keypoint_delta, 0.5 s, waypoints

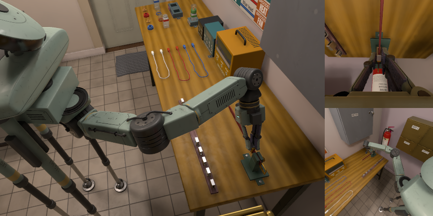R 254 728 447, 11 88 -45, 97 0 22, 12. Base. Camera 1662, -7 75 66, 100 9 0

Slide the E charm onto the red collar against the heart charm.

R495466495488502499512501505 B500500500
